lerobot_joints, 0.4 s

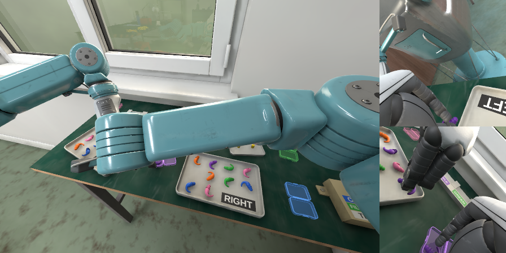R joints 124 -14 -92 98 62 -89 99, 473 169 27, 0 1 -100, 97 24 0, 4, tips 15 32 124, 15 61 126, 7 42 70. L joints 108 60 -72 102 128 -103 -87, 481 271 56, 0 -1 -100, 72 69 0, 0, tips 15 -38 124, 16 -56 125, 7 -44 65. Torso joints 48. Base. Camera 283 19 357, 72 17 -68, 23 -97 0
{"right_j1.pos": 124.2, "right_j2.pos": -13.7, "right_j3.pos": -92.4, "right_j4.pos": 98.2, "right_j5.pos": 61.9, "right_j6.pos": -89.2, "right_j7.pos": 99.5, "right_grip.pos": 4, "right_thumb_x.pos": 15.3, "right_thumb_y.pos": 32.4, "right_thumb_z.pos": 124.4, "right_index_x.pos": 15.3, "right_index_y.pos": 61.3, "right_index_z.pos": 125.8, "right_middle_x.pos": 6.6, "right_middle_y.pos": 41.7, "right_middle_z.pos": 70.3, "left_j1.pos": 108.5, "left_j2.pos": 60.3, "left_j3.pos": -72.5, "left_j4.pos": 101.5, "left_j5.pos": 127.6, "left_j6.pos": -103.0, "left_j7.pos": -86.6, "left_grip.pos": 0, "left_thumb_x.pos": 15.5, "left_thumb_y.pos": -37.9, "left_thumb_z.pos": 123.7, "left_index_x.pos": 16.2, "left_index_y.pos": -56.5, "left_index_z.pos": 125.1, "left_middle_x.pos": 6.5, "left_middle_y.pos": -43.8, "left_middle_z.pos": 65.4, "t1.pos": 47.5, "forward.pos": 0.0, "left.pos": 0.0, "turn_left.pos": 0.0}

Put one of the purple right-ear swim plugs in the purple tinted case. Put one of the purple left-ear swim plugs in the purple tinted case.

{"right_j1.pos": 124.5, "right_j2.pos": -6.8, "right_j3.pos": -87.8, "right_j4.pos": 103.3, "right_j5.pos": 62.5, "right_j6.pos": -87.3, "right_j7.pos": 97.8, "right_grip.pos": 5, "right_thumb_x.pos": 15.3, "right_thumb_y.pos": 32.1, "right_thumb_z.pos": 124.4, "right_index_x.pos": 15.1, "right_index_y.pos": 61.2, "right_index_z.pos": 125.7, "right_middle_x.pos": 6.6, "right_middle_y.pos": 42.7, "right_middle_z.pos": 72.8, "left_j1.pos": 109.6, "left_j2.pos": 58.6, "left_j3.pos": -72.6, "left_j4.pos": 102.5, "left_j5.pos": 127.9, "left_j6.pos": -98.8, "left_j7.pos": -79.7, "left_grip.pos": 0, "left_thumb_x.pos": 16.2, "left_thumb_y.pos": -43.2, "left_thumb_z.pos": 122.0, "left_index_x.pos": 16.7, "left_index_y.pos": -52.4, "left_index_z.pos": 124.0, "left_middle_x.pos": 6.5, "left_middle_y.pos": -43.8, "left_middle_z.pos": 65.2, "t1.pos": 47.7, "forward.pos": 0.0, "left.pos": 0.0, "turn_left.pos": 0.0}
